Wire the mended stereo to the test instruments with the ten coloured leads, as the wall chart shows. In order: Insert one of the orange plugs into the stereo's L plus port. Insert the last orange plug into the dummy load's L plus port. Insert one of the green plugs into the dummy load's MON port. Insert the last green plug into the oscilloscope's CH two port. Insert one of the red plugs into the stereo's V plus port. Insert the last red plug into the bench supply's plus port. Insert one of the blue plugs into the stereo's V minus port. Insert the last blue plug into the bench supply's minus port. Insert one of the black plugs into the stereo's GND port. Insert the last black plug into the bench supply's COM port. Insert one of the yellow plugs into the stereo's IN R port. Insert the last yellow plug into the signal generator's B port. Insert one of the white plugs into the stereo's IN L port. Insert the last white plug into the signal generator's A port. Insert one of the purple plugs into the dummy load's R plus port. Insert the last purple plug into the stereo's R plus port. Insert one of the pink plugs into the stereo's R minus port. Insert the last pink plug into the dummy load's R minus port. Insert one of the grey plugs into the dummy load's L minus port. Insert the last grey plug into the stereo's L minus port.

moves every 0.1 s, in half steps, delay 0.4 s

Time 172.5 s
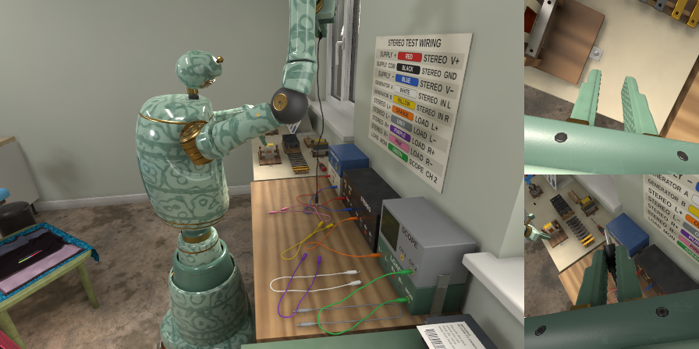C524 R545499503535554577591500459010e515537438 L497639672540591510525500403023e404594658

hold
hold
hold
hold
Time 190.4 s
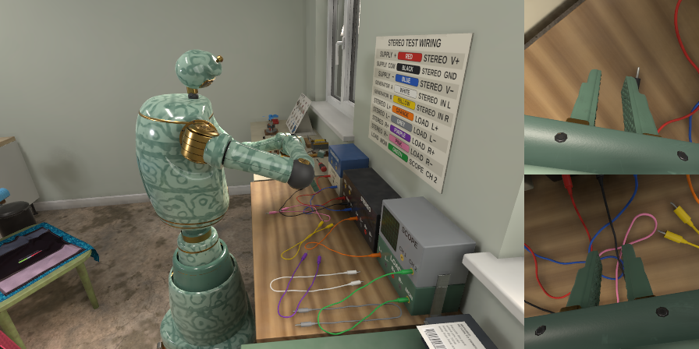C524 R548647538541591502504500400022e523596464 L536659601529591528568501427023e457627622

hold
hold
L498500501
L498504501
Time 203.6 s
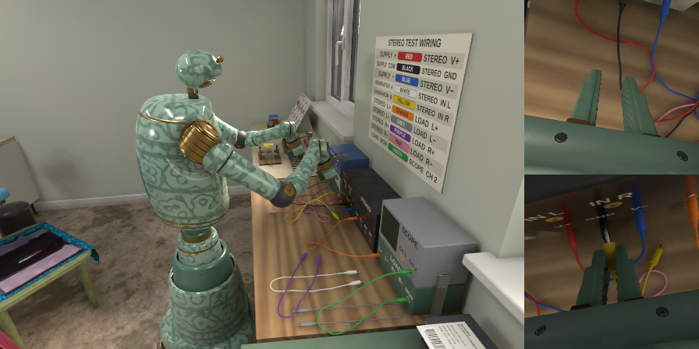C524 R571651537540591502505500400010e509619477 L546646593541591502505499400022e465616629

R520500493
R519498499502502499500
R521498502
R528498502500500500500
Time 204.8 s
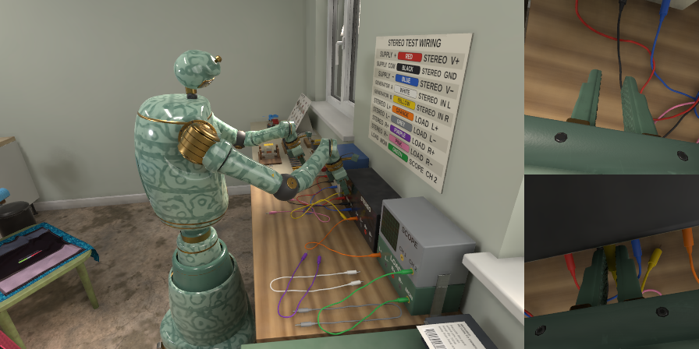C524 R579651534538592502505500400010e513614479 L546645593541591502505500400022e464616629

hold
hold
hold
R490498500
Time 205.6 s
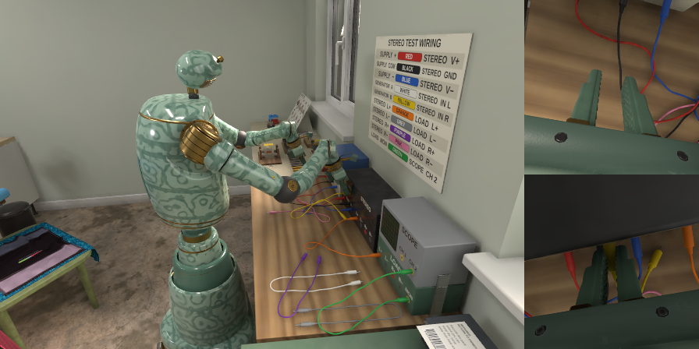C524 R579651534540591502505500400010e512615478 L547646593541591502505499400022e465616629

R469498498
R474500499
R479500498
hold
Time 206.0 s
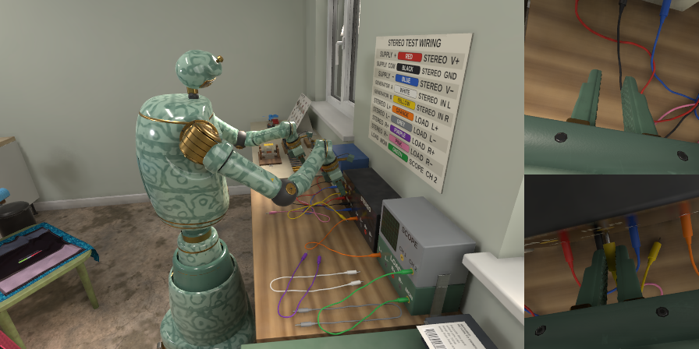C524 R575651534540591502505500400010e511617476 L546646593541591502505499400022e465616629

hold
hold
R498498501
R496496501
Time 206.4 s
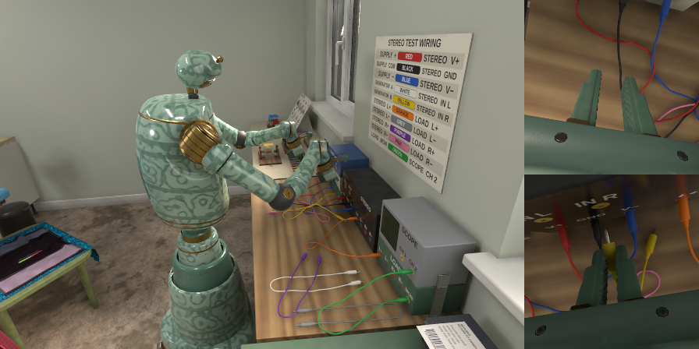C524 R570651534540591502505500400010e508620475 L546646593541591502505499400022e465616629

R480490500
R464486498
R459482497
R463484497
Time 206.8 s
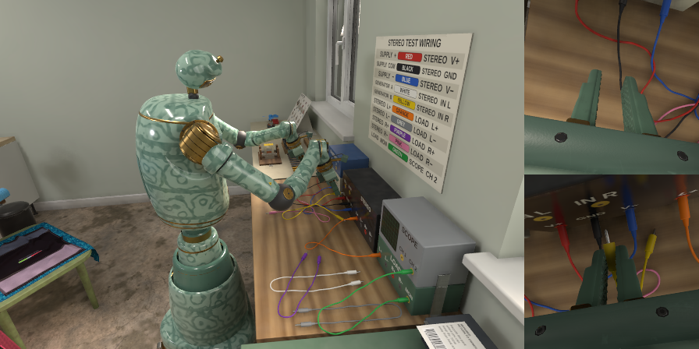C524 R570651534540592502505500400010e508621475 L546646593541591502505500400022e465616629

R479490498
hold
R498498501
hold
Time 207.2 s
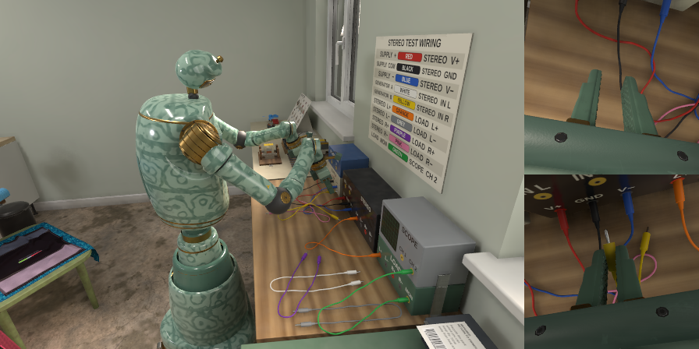C524 R562648533541591502505500400010e505624474 L546646593541591502505499400022e465616629

R498496501500498500500 L496498501
R496482501499492498500e508494494 L478492504500496500500
R494462502500486497500 L457488509500492500500e479494525
R489438505502476496500 L432480514502488499500
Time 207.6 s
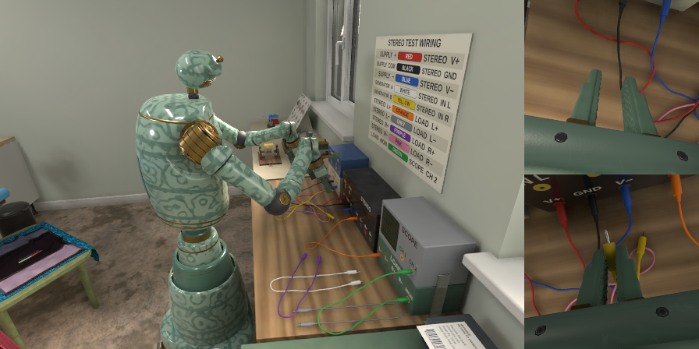C524 R561647533540592502505500400010e504624474 L547646593541591502505500400022e465616629

R486420508501468494500 L411476517502484499500
R483414507501464494500 L402476518500482500500
R485412506503464493500 L407476518501482502500
R486410508503464493500e536458482 L426482514501486502500
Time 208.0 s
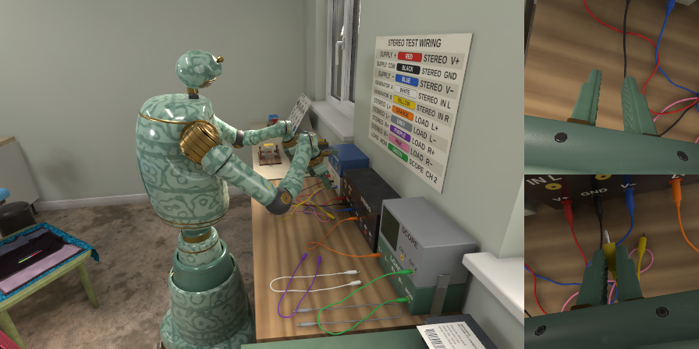C524 R560642534541591505513500401010e506623473 L540644594541591503509499400022e462616632

R485408506503464493500e548440471 L450488509500490503500
R483404507505466494500e550424464 L475494506500494503500
R483398507507466495500 L491498501
R483392504507470493500
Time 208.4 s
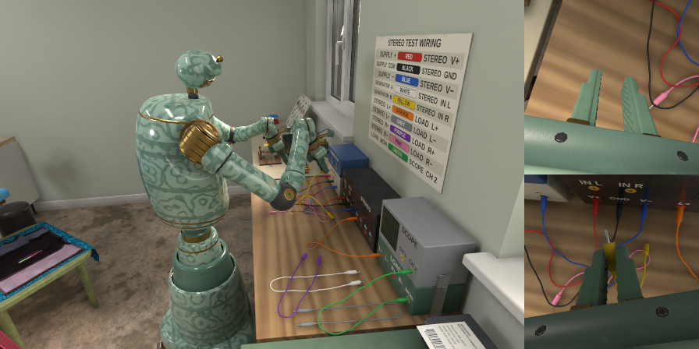C524 R557623535543588518538500408010e509619472 L521639598541591509521500402022e451614642

R482390503509474491500
R482390503509478491500e529420479
R484390502509482491500e526420484
R484390499511486492500e518428494
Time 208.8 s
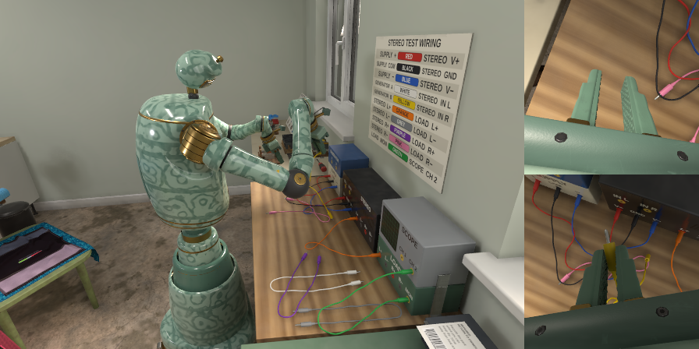C524 R554602537542585532561500421010e519605466 L516638599539591510525500403022e448612645

R484394499511486492500e513436498
R487408499510488493500e508444501
R490422500508490494500e505456504
R490434500507492495500e503462505
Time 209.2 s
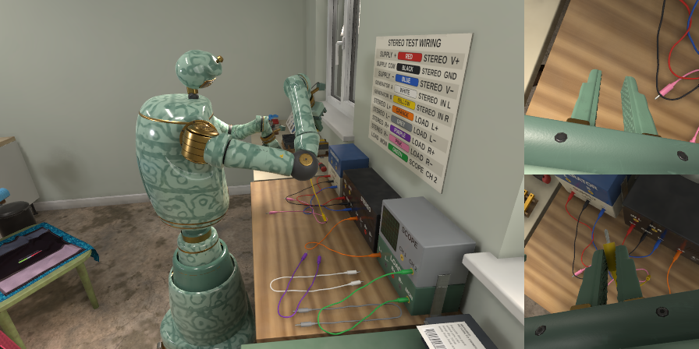C524 R550576537542579545573500432010e526584462 L516638599539591510525500403022e448612645

R490442500505494494500
R493446500505494494500
R493446500507494495500
R490444500508494497500
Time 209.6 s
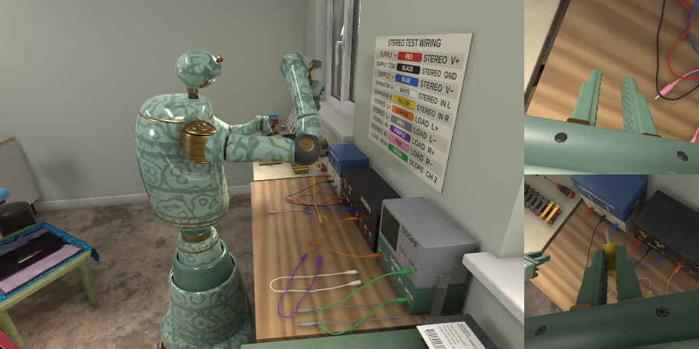C524 R547558537541574553578500438010e528574462 L516638599539591510525500403022e448612645

R490444500507494495500e500470510
R492444499505492497500e499472513
R490442500507492495500
R490428500508492494500
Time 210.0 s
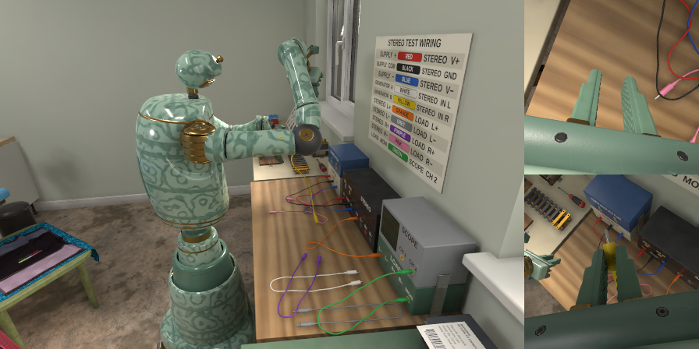C524 R546548537542571557581500441010e528568463 L516638599539591510525500403022e448612645

R487412499510490493500e494450516
R484400499513488493500e491442519
R483394500513488493500e488440521
R482392498513488493500e483438524
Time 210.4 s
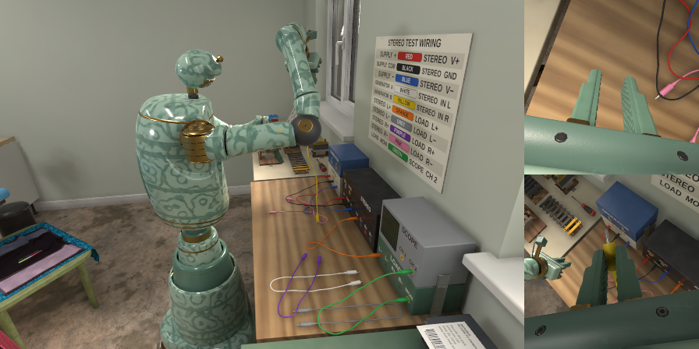C524 R544536537540567562584500445010e528561464 L516638599539591510525500403022e448612645

R482398498513488493500e481440526
R487420499511490495500
R492446499507494495500
R494472499
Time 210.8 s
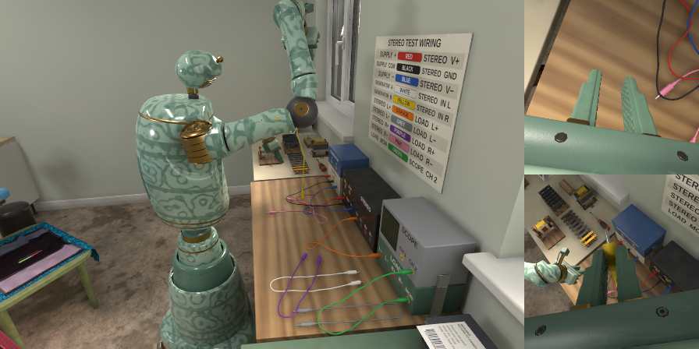C524 R541514537537560571588500453010e526549468 L516638599539591510525500403022e448612645

R497492500502500499500
R500500500
hold
hold
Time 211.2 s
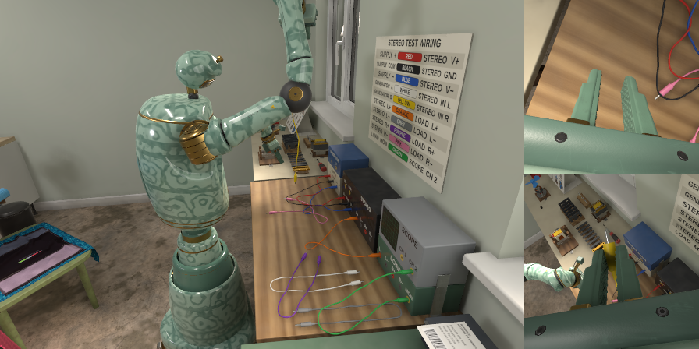C524 R538499537534555576591500459010e522538472 L516638599539591510525500403022e448612645

hold
hold
hold
hold
